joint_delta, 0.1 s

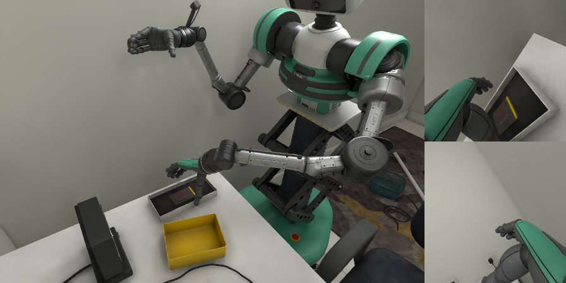R joints 36 8 5 126 30 -62 63, 582 -161 427, 59 79 -16, 80 -53 28, 96, tips 15 -12 123, 21 106 124, 4 106 125, -13 107 122, -28 104 102. L joints 65 32 -70 83 75 -44 -59, 599 27 37, 46 -1 -89, 1 100 0, 96, tips 15 21 118, 21 -114 119, 4 -115 121, -13 -116 117, -28 -113 96. Torso joints 216. Camera 862 578 667, -44 -67 -59, -84 54 1

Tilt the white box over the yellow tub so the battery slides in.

L486492498480501515481500t500500501i500500500m500501500r500499499l500500500
